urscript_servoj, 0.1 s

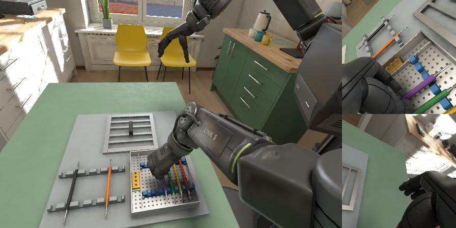R joints 132 14 -124 100 90 -57 84, 545 -11 261, 0 0 -100, 100 0 0, 81, tips 13 -10 103, 18 89 104, 3 90 105, -11 90 102, -24 88 86. L joints 101 62 -124 121 51 -70 103, 461 286 44, -14 -8 -99, -83 -53 16, 0, tips 13 -31 104, 14 -47 105, 5 -38 54, -8 -35 48, -18 -35 44. Torso joints 762. Base. Camera 383 572 481, 19 -77 -61, -94 -31 9
servoj([2.3118, 0.2528, -2.1713, 1.7459, 1.5647, -0.9884, 1.4664]) # right
rq_move(0) # right
set_thumb([0.013, -0.010, 0.103]) # right
set_index([0.018, 0.089, 0.104]) # right
set_middle([0.003, 0.090, 0.105]) # right
set_ring([-0.011, 0.090, 0.102]) # right
set_little([-0.024, 0.088, 0.086]) # right
servoj([1.7561, 1.0868, -2.1670, 2.1125, 0.8940, -1.2264, 1.7892]) # left
rq_move(255) # left
set_thumb([0.013, -0.031, 0.104]) # left
set_index([0.014, -0.047, 0.105]) # left
set_middle([0.005, -0.038, 0.054]) # left
set_ring([-0.008, -0.035, 0.048]) # left
set_little([-0.018, -0.035, 0.044]) # left
set_torso([0.762])
set_base([0.000, 0.000, 0.0000])

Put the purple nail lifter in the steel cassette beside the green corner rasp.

servoj([2.3121, 0.2530, -2.1713, 1.7468, 1.5646, -0.9884, 1.4670]) # right
servoj([1.7278, 1.0775, -2.1719, 2.0978, 0.8668, -1.2069, 1.8042]) # left
rq_move(254) # left
set_thumb([0.014, -0.037, 0.103]) # left
set_index([0.015, -0.040, 0.103]) # left
set_ring([-0.008, -0.035, 0.049]) # left
set_little([-0.018, -0.035, 0.043]) # left
set_base([0.000, 0.000, 0.0001])
